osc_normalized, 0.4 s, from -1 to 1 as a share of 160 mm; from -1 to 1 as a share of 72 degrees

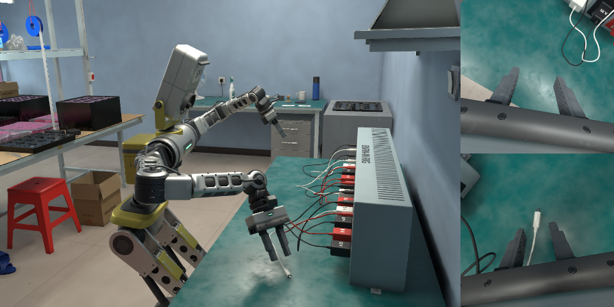R 483 -444 50, 39 -44 -81, -75 -67 0, 36. L 450 352 206, 54 11 -84, 20 -98 0, 54. Base. Camera 529 -1414 605, -17 95 -27, 98 17 -3

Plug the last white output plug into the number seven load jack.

[0.091, -0.101, -0.178, 0.000, 0.000, 0.000, 0.35, 0.000, 0.000, 0.000, 0.000, 0.000, 0.000, 0.02, 0.000, 0.000, 0.000]
